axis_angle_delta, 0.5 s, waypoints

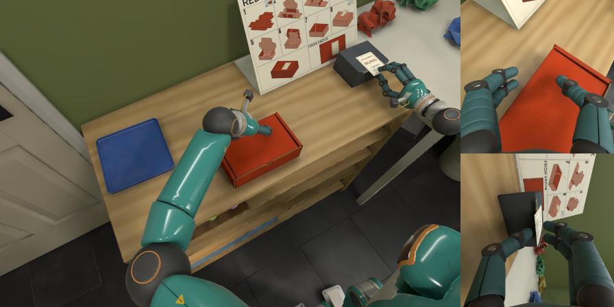R 612 -364 878, 99 1 -14, 15 -1 99, 16, tips 0 -16 145, 12 17 146, -12 17 146. L 617 88 888, 35 -53 -77, -81 -59 3, 61, tips 0 40 145, 12 -38 146, -12 -39 147. Base. Camera 223 304 1531, 46 -16 -88, -41 -91 -5

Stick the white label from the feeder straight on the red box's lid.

right position: 1.6 0.0 -0.2; rotation: -0.05 0.96 0.28 0.1; gripper: 0.9; thumb: 0.0 0.4 -0.1; index: 0.0 -0.4 -0.1; middle: 0.0 -0.4 -0.1
left position: 0.1 0.0 0.5; rotation: 0.58 -0.79 0.20 0.2; gripper: 6.4; thumb: 0.0 0.2 0.0; index: 0.0 -0.3 0.0; middle: 0.0 -0.1 0.0
base: 0.0 0.0 0.0
